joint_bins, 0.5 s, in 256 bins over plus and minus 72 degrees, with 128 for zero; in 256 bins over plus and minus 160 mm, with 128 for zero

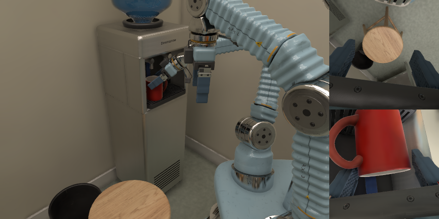R joints -12 -19 -29 117 -27 27 -3, 460 -443 762, 75 -10 -66, 14 99 0, 89. L joints -67 20 -14 66 -8 110 51, 310 -39 912, 0 0 -100, 0 100 0, 94. Torso joints 215. Camera 398 549 1187, 1 -87 -50, -100 -1 0

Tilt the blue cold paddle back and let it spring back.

132 117 136 131 125 133 130 243 128 128 128 128 128 128 128 255 128
